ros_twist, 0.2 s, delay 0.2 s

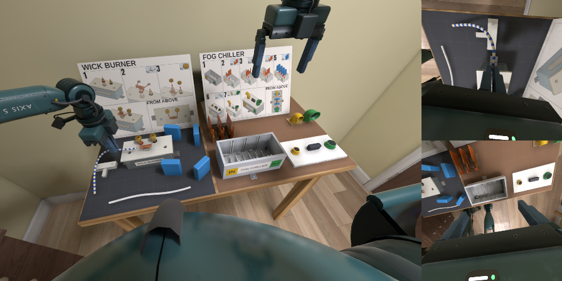R 458 -262 345, -1 0 -100, 0 -100 0, 110. L 522 230 96, -1 0 -100, 99 -17 -1, 5. Base. Camera 106 -17 525, 66 -14 -74, -21 -98 0

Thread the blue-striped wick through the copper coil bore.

right_twist: {linear: {x: 0.000, y: 0.000, z: 0.000}, angular: {x: 0.00, y: 0.00, z: 0.00}}
right_gripper: {position: 0.110}
left_twist: {linear: {x: 0.000, y: 0.000, z: 0.000}, angular: {x: 0.00, y: 0.00, z: 0.00}}
left_gripper: {position: 0.000}
cmd_vel: {linear: {x: 0.000, y: 0.000}, angular: {z: 0.00}}
